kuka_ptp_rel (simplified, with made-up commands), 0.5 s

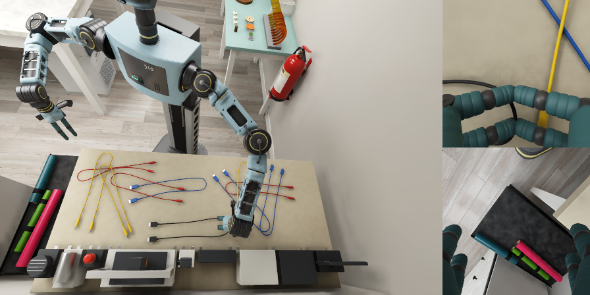R joints 7 78 -25 123 70 -82 -27, 361 -340 101, 0 0 -100, 43 90 0, 112, tips 19 -66 131, 19 66 131, -19 66 131, -19 -66 131. L joints 51 73 -77 64 94 -74 -73, 383 546 21, -17 -9 -98, -48 88 0, 0, tips 19 3 110, 19 -6 110, -19 -5 109, -19 5 109. Torso joints 798. Base. Camera 561 454 984, -46 -10 -88, -43 89 13

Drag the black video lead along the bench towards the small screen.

L: PTP_REL {A1 6.23, A2 2.76, A3 4.02, A4 11.68, A5 -2.62, A6 -9.48, A7 10.25}
